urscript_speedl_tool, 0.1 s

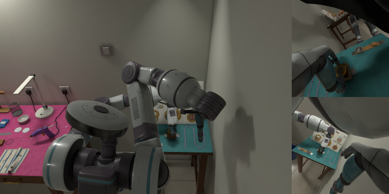R 195 764 751, 0 100 0, 19 0 98, 119, tips 21 -14 152, 30 130 154, 6 130 155. L 87 1104 1060, 2 100 0, -14 0 99, 25, tips 23 -26 134, 25 -89 135, 9 -55 79. Base. Camera 1145, -5 60 80, 100 8 0

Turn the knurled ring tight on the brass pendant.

speedl(in_tool([0.000, 0.000, 0.000, 0.00, 0.00, 0.00]), a=5) # right
rq_move(0) # right
set_thumb([0.000, 0.000, 0.000]) # right
set_index([0.000, 0.000, 0.000]) # right
set_middle([0.000, 0.000, 0.000]) # right
speedl(in_tool([0.000, 0.000, 0.000, 0.00, 0.00, 0.00]), a=5) # left
rq_move(235) # left
set_thumb([0.000, 0.000, 0.000]) # left
set_index([0.000, 0.000, 0.000]) # left
set_middle([0.000, 0.000, 0.000]) # left
set_base([0.000, 0.000, 0.00])
